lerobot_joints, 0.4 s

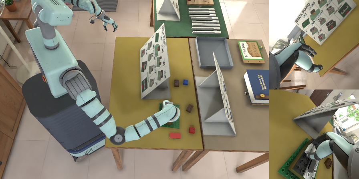R joints 13 57 9 86 116 -95 -29, 444 -454 853, 1 1 -100, 60 80 1, 27, tips 13 20 105, 17 59 106, 3 60 105. L joints 55 79 -47 128 86 -66 50, 447 201 959, 0 0 -100, -82 57 0, 39, tips 12 -13 104, 18 -65 105, 3 -65 105. Torso joints 238. Base. Camera -3 -830 2014, 27 44 -86, 85 -53 0
{"right_j1.pos": 12.7, "right_j2.pos": 57.1, "right_j3.pos": 9.5, "right_j4.pos": 86.0, "right_j5.pos": 115.9, "right_j6.pos": -95.3, "right_j7.pos": -29.0, "right_grip.pos": 34, "right_thumb_x.pos": 13.0, "right_thumb_y.pos": 19.7, "right_thumb_z.pos": 104.6, "right_index_x.pos": 16.9, "right_index_y.pos": 59.3, "right_index_z.pos": 105.6, "right_middle_x.pos": 3.4, "right_middle_y.pos": 59.6, "right_middle_z.pos": 105.2, "left_j1.pos": 55.0, "left_j2.pos": 78.8, "left_j3.pos": -47.5, "left_j4.pos": 128.3, "left_j5.pos": 85.6, "left_j6.pos": -66.4, "left_j7.pos": 49.8, "left_grip.pos": 48, "left_thumb_x.pos": 12.4, "left_thumb_y.pos": -13.5, "left_thumb_z.pos": 104.1, "left_index_x.pos": 17.8, "left_index_y.pos": -64.6, "left_index_z.pos": 105.0, "left_middle_x.pos": 3.2, "left_middle_y.pos": -64.9, "left_middle_z.pos": 105.1, "t1.pos": 237.5, "forward.pos": 0.0, "left.pos": 0.0, "turn_left.pos": 0.0}

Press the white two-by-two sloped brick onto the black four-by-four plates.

{"right_j1.pos": 13.5, "right_j2.pos": 56.8, "right_j3.pos": 8.8, "right_j4.pos": 85.5, "right_j5.pos": 115.4, "right_j6.pos": -95.2, "right_j7.pos": -29.0, "right_grip.pos": 15, "right_thumb_x.pos": 13.6, "right_thumb_y.pos": 30.3, "right_thumb_z.pos": 102.6, "right_index_x.pos": 16.7, "right_index_y.pos": 52.7, "right_index_z.pos": 104.3, "right_middle_x.pos": 3.6, "right_middle_y.pos": 55.9, "right_middle_z.pos": 104.3, "left_j1.pos": 55.0, "left_j2.pos": 78.8, "left_j3.pos": -47.5, "left_j4.pos": 128.1, "left_j5.pos": 85.6, "left_j6.pos": -66.4, "left_j7.pos": 49.8, "left_grip.pos": 49, "left_thumb_x.pos": 12.6, "left_thumb_y.pos": -13.2, "left_thumb_z.pos": 104.1, "left_index_x.pos": 17.8, "left_index_y.pos": -65.1, "left_index_z.pos": 105.0, "left_middle_x.pos": 3.2, "left_middle_y.pos": -65.7, "left_middle_z.pos": 105.4, "t1.pos": 237.5, "forward.pos": 0.2, "left.pos": 0.1, "turn_left.pos": 0.0}
